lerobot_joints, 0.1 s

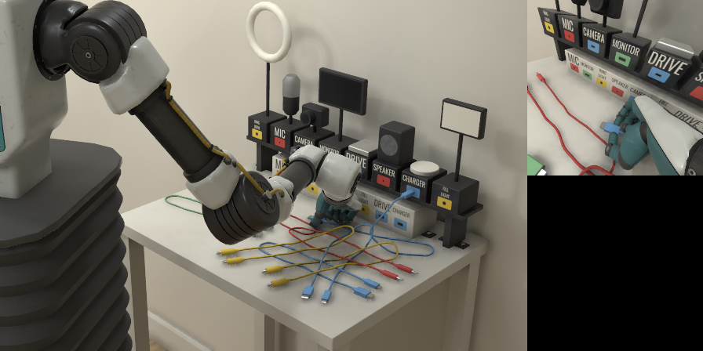R joints 6 34 80 50 -46 13, 486 -420 -4, 12 39 -91, 96 -30 0, 4, tips 18 32 107, 18 59 108, 6 43 74, -10 40 65, -21 39 59. Torso joints 422. Base. Camera -1067 -713 809, 88 24 -41, 26 -96 1
{"j1.pos": 5.9, "j2.pos": 34.5, "j3.pos": 79.8, "j4.pos": 50.0, "j5.pos": -46.4, "j6.pos": 12.8, "grip.pos": 4, "thumb_x.pos": 18.2, "thumb_y.pos": 31.9, "thumb_z.pos": 106.5, "index_x.pos": 18.5, "index_y.pos": 58.7, "index_z.pos": 108.1, "middle_x.pos": 5.9, "middle_y.pos": 43.3, "middle_z.pos": 73.6, "ring_x.pos": -9.6, "ring_y.pos": 40.5, "ring_z.pos": 65.4, "little_x.pos": -21.3, "little_y.pos": 39.1, "little_z.pos": 59.1, "t1.pos": 422.0, "forward.pos": 0.0, "left.pos": 0.0, "turn_left.pos": 0.0}

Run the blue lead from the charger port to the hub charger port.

{"j1.pos": 5.5, "j2.pos": 34.6, "j3.pos": 80.3, "j4.pos": 49.9, "j5.pos": -46.6, "j6.pos": 13.4, "grip.pos": 0, "thumb_x.pos": 21.1, "thumb_y.pos": 57.8, "thumb_z.pos": 89.8, "index_x.pos": 24.2, "index_y.pos": 34.7, "index_z.pos": 90.4, "middle_x.pos": 5.8, "middle_y.pos": 42.9, "middle_z.pos": 71.2, "ring_x.pos": -9.6, "ring_y.pos": 40.5, "ring_z.pos": 62.5, "little_x.pos": -20.3, "little_y.pos": 39.5, "little_z.pos": 56.2, "t1.pos": 421.9, "forward.pos": 0.0, "left.pos": -0.1, "turn_left.pos": 0.0}
